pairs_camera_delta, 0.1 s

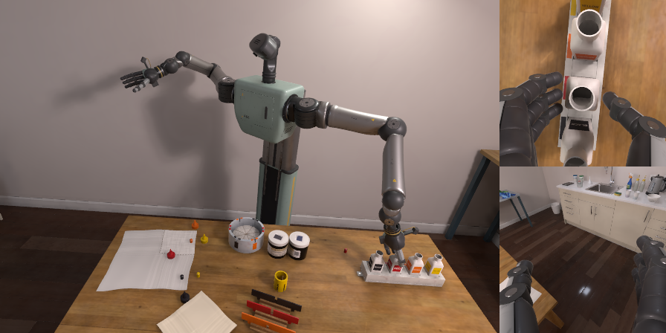R -589 -399 1473, -77 54 -35, -61 -44 66, 126, tips 0 -75 145, 23 74 147, 0 74 147, -23 74 147. L 604 370 1221, 35 81 48, -2 51 -86, 51, tips 0 35 145, 23 -33 146, 0 -34 147, -23 -33 146. Base. Camera 1007, 5 -87 -49

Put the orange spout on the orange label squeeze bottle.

R: position x=+0 y=-1 z=+1 rotation rx=-0.1 ry=+0.0 rz=+0.0 | L: position x=-13 y=-39 z=-30 rotation rx=-1.8 ry=-4.4 rz=-2.5 grip=+1 thumb thumb_x=+0 thumb_y=+0 thumb_z=+0 index index_x=+0 index_y=+0 index_z=+0 middle middle_x=+0 middle_y=+0 middle_z=+0 ring ring_x=+0 ring_y=+1 ring_z=+0 | base forward=+0 left=+0 turn_left=+0.0
